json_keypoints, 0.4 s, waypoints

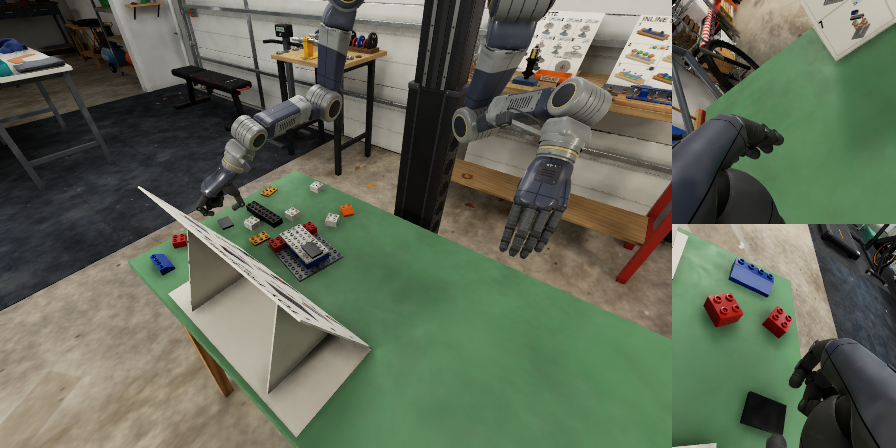R 529 -282 34, 0 0 -100, 89 -45 0, 29, tips 16 16 107, 16 78 108, 7 43 74, -10 40 66, -21 39 60. L 288 371 165, 0 0 -100, -99 -11 0, 96, tips 15 12 123, 21 -106 124, 4 -106 125, -13 -107 122, -28 -104 102. Base. Camera 855 416 563, -58 -51 -63, -65 76 -2
{"right": {"points": [529.4, -282.1, 154.2, 507.4, -271.3, 34.1, 551.4, -293.3, 34.2], "thumb": [15.8, 16.3, 106.8], "index": [15.9, 77.6, 108.0], "middle": [6.6, 43.3, 73.8], "ring": [-10.0, 40.2, 66.2], "little": [-21.5, 39.2, 59.8]}, "left": {"points": [288.3, 370.3, 284.5, 230.8, 364.5, 164.5, 346.1, 376.7, 164.6], "thumb": [15.0, 12.0, 123.1], "index": [21.1, -105.7, 124.2], "middle": [4.0, -106.2, 125.3], "ring": [-12.6, -106.9, 121.5], "little": [-28.2, -104.4, 102.2]}, "base": [0.0, 0.0, 0.000]}

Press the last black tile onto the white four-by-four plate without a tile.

{"right": {"points": [532.4, -284.0, 146.7, 508.5, -279.4, 26.6, 556.8, -289.4, 26.8], "thumb": [15.7, 16.1, 106.7], "index": [15.6, 77.7, 107.9], "middle": [6.4, 43.3, 73.7], "ring": [-10.2, 40.2, 65.4], "little": [-21.0, 39.2, 59.4]}, "left": {"points": [288.5, 370.2, 284.6, 230.9, 364.4, 164.6, 346.3, 376.6, 164.7]}}
